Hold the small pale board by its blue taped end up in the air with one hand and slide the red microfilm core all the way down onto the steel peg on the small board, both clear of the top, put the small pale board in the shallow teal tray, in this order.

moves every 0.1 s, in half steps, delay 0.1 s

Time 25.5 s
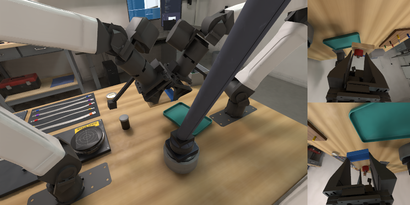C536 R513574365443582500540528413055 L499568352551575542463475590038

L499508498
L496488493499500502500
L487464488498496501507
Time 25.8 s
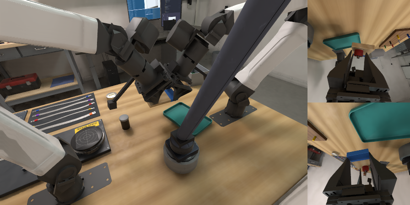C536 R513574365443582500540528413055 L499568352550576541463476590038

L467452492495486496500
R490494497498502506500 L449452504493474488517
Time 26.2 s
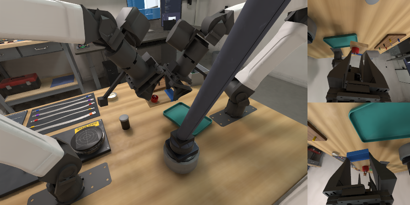C536 R513574365443583501539527412055 L491562351547577543452481586038

R512506495486538485500 L392500527482448482500
R513504491484548485500 L394506521480448482500
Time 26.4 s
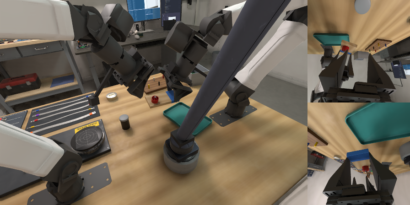C536 R515577365450586503528520406055 L478561357542577549434489574059

R514500489483556487500 L410506515484456483500
R516502488484558489500 L432504511487466486500
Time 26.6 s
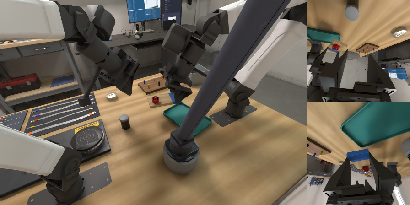C536 R517577364456589507511513401055 L469562359538577551423496563059

R520504483490558491500 L462502503492480491500
R525508478492560491500 L484502497
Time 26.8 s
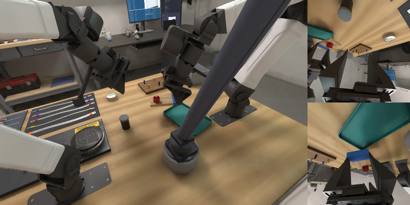C536 R520579362461591511492509401055 L464562360536577553418500557059

R533510472495560494500
R538510470498562499500
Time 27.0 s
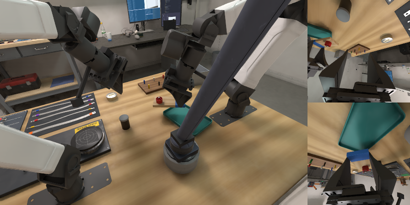C536 R523580360466593516472507404055 L464562360536577553417500556059

R542514462501562502500
R547516462503560503500
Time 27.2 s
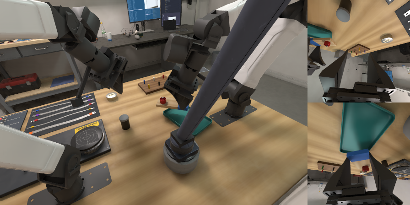C536 R526581356470593523453506412055 L464562360536577553417500556059

R547518462507558506500
R543520467510552507500
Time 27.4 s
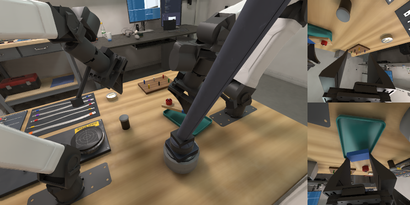C536 R530582353472592527440506420055 L464562360536577553417500556059

R528526477508536507500
R512530489505518506500
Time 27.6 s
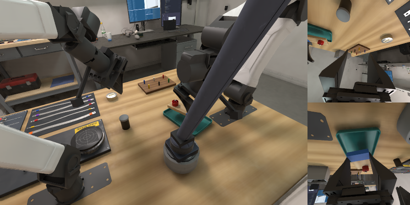C536 R533584348475590535426505433055 L464562360536577553417500556059

R504522499
hold
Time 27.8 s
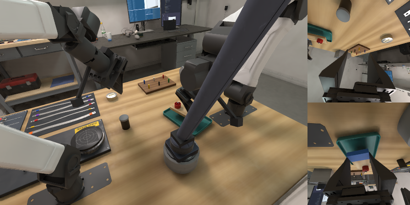C536 R534587348475590535424504435055 L464562360536577553417500556059

R498504501
hold
hold
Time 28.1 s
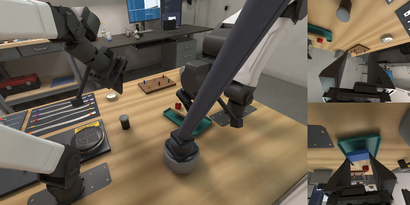C536 R534587348475590535424505435055 L464562360536577553417500556059

hold
R496512499
R497522497
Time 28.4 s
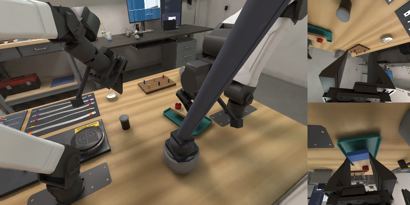C536 R534587348475590535424505435055 L464562360536577553417500556059

R498532499501500504500
R498534501
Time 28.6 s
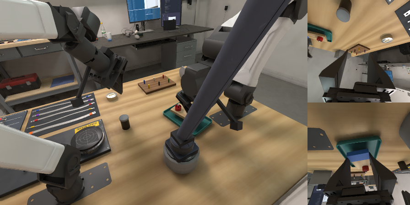C536 R534590347475590535424504435055 L464562360536577553417500556059

R498528501
R496518501
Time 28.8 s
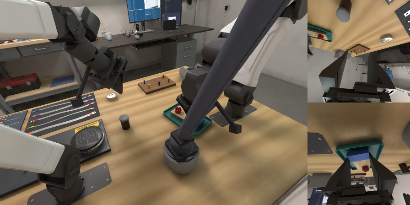C536 R534593347474590535424504435055 L464562360536577553417500556059

R498512501
R499510502504498501513
